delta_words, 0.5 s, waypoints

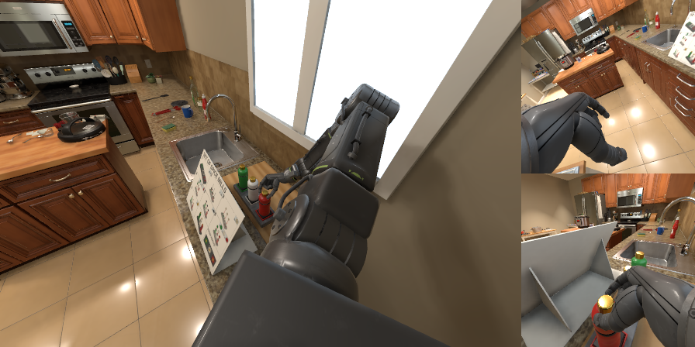R 15 532 476, -49 73 -48, -70 -1 71, 20, tips 12 17 104, 13 62 106, 5 36 62, -8 34 55, -18 32 49. L -486 368 -239, 18 97 18, 71 0 -71, 37, tips 12 -5 104, 13 -73 106, 5 -37 62, -9 -34 55, -18 -33 50. Base. Head -65 42. Camera 1621, 0 66 75, 100 0 0

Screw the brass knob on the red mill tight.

R down 2 near 4 tipnear 12 ccw 12 tipleft 9 close 1t500500500i500501500m500500500r500500500l500500501 L left 1 away 2 tipaway 0 open 1t500501500i500499500m499501500r500500500l500500500 B500500500
